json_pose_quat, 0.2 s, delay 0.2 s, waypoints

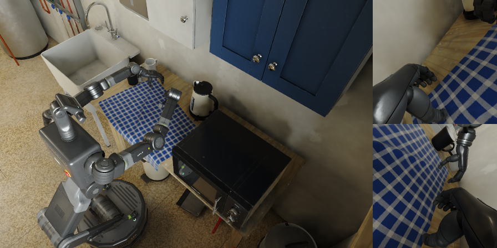R 682 -16 917, 29 -6 -96, 21 98 0, 66, tips 15 6 124, 21 87 125, 4 87 125, -12 88 122, -28 90 109. L 749 212 881, 14 -8 -99, -86 49 -17, 65, tips 15 -7 124, 21 -87 125, 4 -87 126, -13 -88 122, -28 -90 109. Camera -132 -910 2261, 44 42 -80, 68 -73 0
{"right": {"position": [0.682, -0.016, 0.917], "rotation": [0.147, 0.106, 0.983, -0.015], "gripper": 0.066, "thumb": [0.015, 0.006, 0.124], "index": [0.021, 0.087, 0.125], "middle": [0.004, 0.087, 0.125], "ring": [-0.012, 0.088, 0.122], "little": [-0.028, 0.090, 0.109]}, "left": {"position": [0.749, 0.212, 0.881], "rotation": [0.041, -0.499, 0.862, -0.073], "gripper": 0.065, "thumb": [0.015, -0.007, 0.124], "index": [0.021, -0.087, 0.125], "middle": [0.004, -0.087, 0.126], "ring": [-0.013, -0.088, 0.122], "little": [-0.028, -0.090, 0.109]}}

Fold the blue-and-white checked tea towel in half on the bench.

{"right": {"position": [0.682, -0.016, 0.916], "rotation": [0.148, 0.106, 0.983, -0.014], "index": [0.021, 0.088, 0.125], "middle": [0.004, 0.088, 0.125], "little": [-0.027, 0.090, 0.109]}, "left": {"position": [0.739, 0.210, 0.911], "rotation": [0.044, -0.495, 0.864, -0.075], "thumb": [0.014, -0.007, 0.124], "index": [0.021, -0.088, 0.125], "middle": [0.004, -0.088, 0.126]}}
